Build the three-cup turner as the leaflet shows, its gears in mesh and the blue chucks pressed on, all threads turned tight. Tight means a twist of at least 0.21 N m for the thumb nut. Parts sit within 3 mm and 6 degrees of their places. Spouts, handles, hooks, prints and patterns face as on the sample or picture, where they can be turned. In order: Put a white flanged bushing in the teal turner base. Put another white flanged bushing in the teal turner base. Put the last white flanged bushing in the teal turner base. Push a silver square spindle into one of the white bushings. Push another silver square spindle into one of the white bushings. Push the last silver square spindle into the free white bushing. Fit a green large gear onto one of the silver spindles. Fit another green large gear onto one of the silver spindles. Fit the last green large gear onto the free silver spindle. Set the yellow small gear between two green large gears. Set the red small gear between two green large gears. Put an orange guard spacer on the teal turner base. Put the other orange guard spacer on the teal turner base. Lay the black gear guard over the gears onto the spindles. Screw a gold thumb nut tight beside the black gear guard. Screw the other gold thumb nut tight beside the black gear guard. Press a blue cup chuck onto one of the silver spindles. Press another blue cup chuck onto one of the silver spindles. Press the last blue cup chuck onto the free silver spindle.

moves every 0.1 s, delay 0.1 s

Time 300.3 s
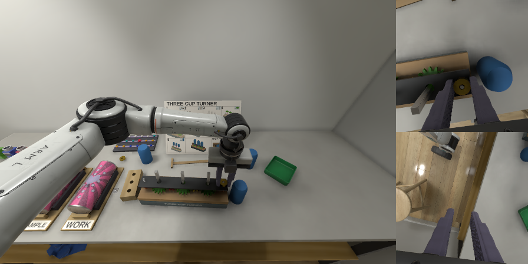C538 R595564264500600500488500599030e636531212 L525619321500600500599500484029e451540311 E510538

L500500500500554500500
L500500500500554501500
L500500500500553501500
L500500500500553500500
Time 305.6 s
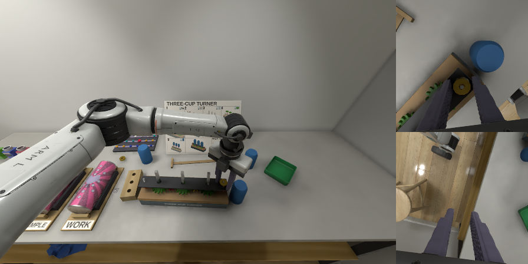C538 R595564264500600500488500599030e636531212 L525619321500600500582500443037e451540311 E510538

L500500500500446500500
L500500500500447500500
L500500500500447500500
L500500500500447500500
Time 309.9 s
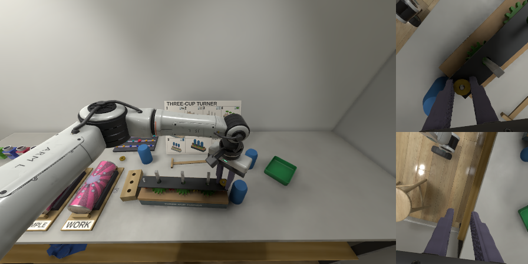C538 R595564264500600500488500599030e636531212 L525619321500600500423500564027e451542311 E510538

hold
L500500500500510500500
L500500500500518500500
L500500500500514501500
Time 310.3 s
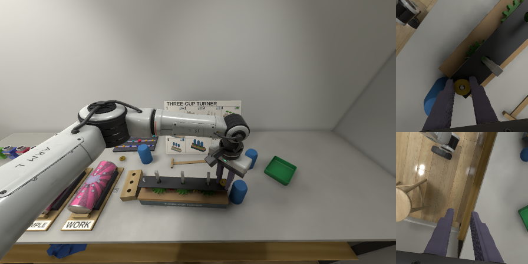C538 R595564264500600500488500599030e636531212 L525619321500600500427500568027e451542311 E510538

hold
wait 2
L500501500500502500513
hold
hold
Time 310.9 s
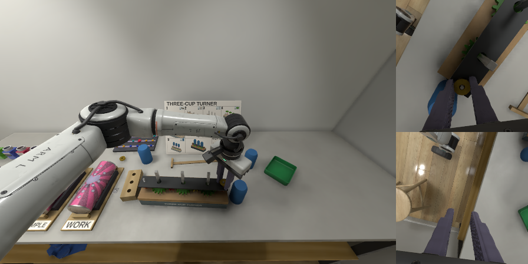C538 R595564264500600500488500599030e636531212 L525619321500600500435500576027e451542311 E510538

hold
hold
hold
L500499500
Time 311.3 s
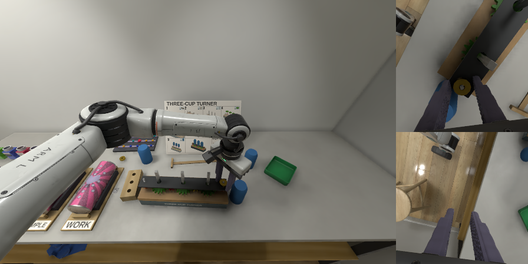C538 R595564264500600500488500599030e636531212 L525619321500600500436500577040e451542311 E510538

L500493500e499491501
L498484503500498500504e497489501
L490477513501492500500e490488501
L482475523500487500500e483486501
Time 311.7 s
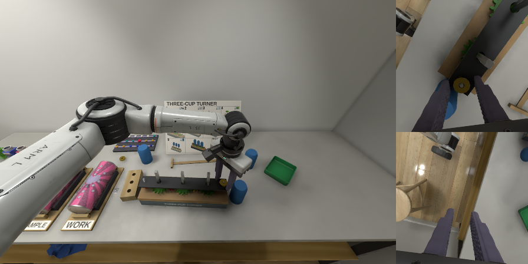C538 R595564264500600500488500599030e636531212 L524616321500600500435500576044e451540311 E510538

L475476529500483500500
L470480532500480500500
L465488531500479500500
L461494529500478500500
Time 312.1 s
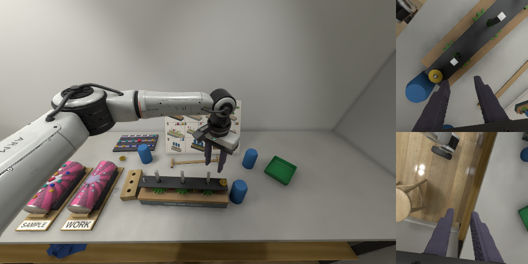C538 R595564264500600500488500599030e636531212 L514605333500600500418500557044e442534311 E510538

L459498528500478500500
L457500528500478500500
L457501528500478500500
L458501527500478501500
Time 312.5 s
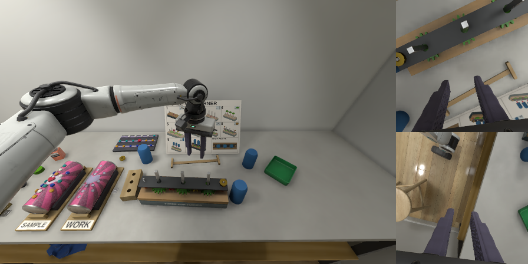C538 R595564264500600500488500599030e636531212 L496604346501600500404500527044e429533311 E510538

L458500527500478501500
L458500528500478500500
L457500528500478500500
L457500528501478500500
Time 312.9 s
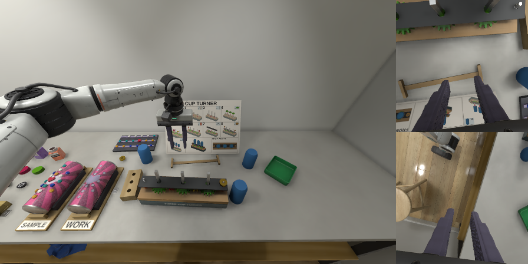C538 R595564264500600500488500599030e636531212 L477604358500600500400500492044e420534309 E510538

L458499528501478501500
L458500527500478501500
L458502524500478500500
L458505521501478500500
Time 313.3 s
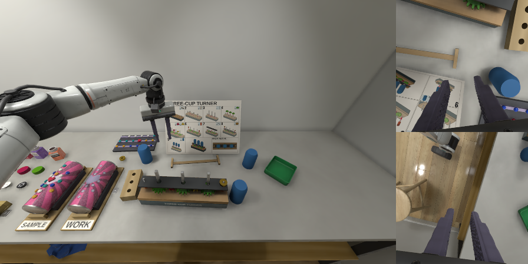C538 R595564264500600500488500599030e636531212 L457604371500600500409500459044e417535308 E510538

L457510515501479501500
L457515509500480501500
L457519503500480500500
L457523498501480500500
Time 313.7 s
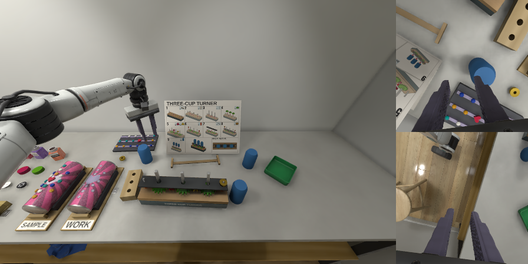C538 R595564264500600500488500599030e636531212 L438608377500600499427500432044e413538307 E510538

L457525495501480501500
L457526493500480500500e479506489
L457526493500480500500e482507490
L458525493500481500500
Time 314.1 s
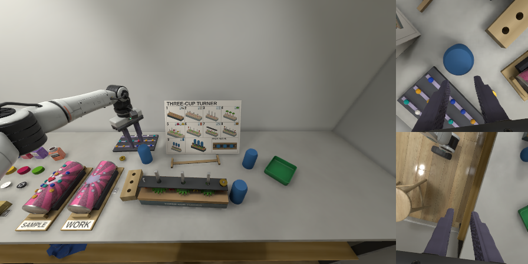C538 R595564264500600500488500599030e636531212 L419619375500600500452500412044e404542302 E510538

L460524493500482500500
L463522495500483500500
L472517496500487501500
L483510498500492501500
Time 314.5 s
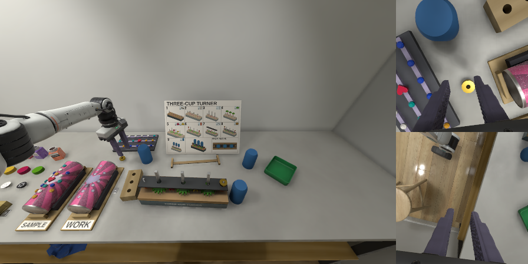C538 R595564264500600500488500599030e636531212 L401630372501600500479500402044e399547299 E510538

L492504499
L498501500501499500500
hold
hold
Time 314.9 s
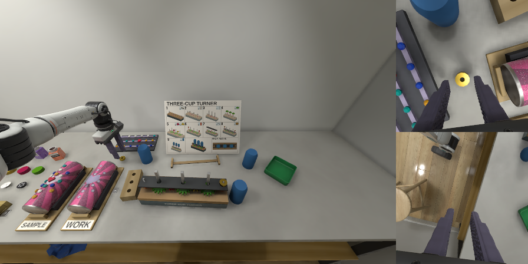C538 R595564264500600500488500599030e636531212 L396633372500600500486500401044e398548298 E510538

L500506500
L500513500
L500519500
L500520500
